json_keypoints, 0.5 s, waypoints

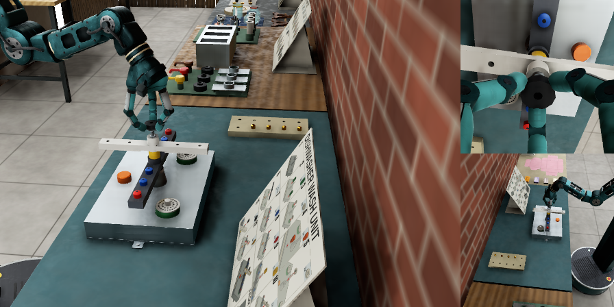R 468 -319 1017, 0 0 -100, -66 75 0, 26, tips 0 -20 152, 19 11 151, -20 11 152. Base. Camera 292 -1340 1504, 30 82 -49, 94 -35 0
{"arm": {"points": [467.5, -318.4, 1137.3, 483.2, -335.8, 1017.4, 452.5, -301.3, 1017.2], "thumb": [0.0, -20.0, 151.9], "index": [18.7, 10.8, 151.2], "middle": [-19.6, 11.3, 152.0]}, "base": [0.0, 0.0, 0.000]}

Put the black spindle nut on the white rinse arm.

{"arm": {"points": [467.0, -317.9, 1127.8, 477.9, -329.6, 1007.8, 457.1, -306.3, 1007.7], "thumb": [0.0, -4.2, 144.4], "index": [1.7, 1.8, 142.2], "middle": [0.4, -1.7, 141.0]}, "base": [0.1, 0.0, 0.000]}
